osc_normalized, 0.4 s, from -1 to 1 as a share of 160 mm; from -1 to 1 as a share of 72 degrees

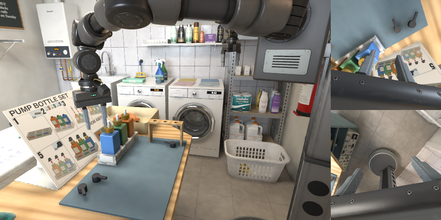R 370 -349 332, 0 0 -100, -42 -91 0, 110. L 549 504 198, 0 -2 -100, 40 91 -2, 44. Base. Camera -2 883 453, 54 -78 -32, -82 -57 -1

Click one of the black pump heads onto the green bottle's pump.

[0.000, 0.000, 0.000, 0.000, 0.000, 0.000, -1.00, -0.134, 0.247, -0.263, 0.013, 0.001, 0.451, 0.19, 0.000, 0.000, 0.000]
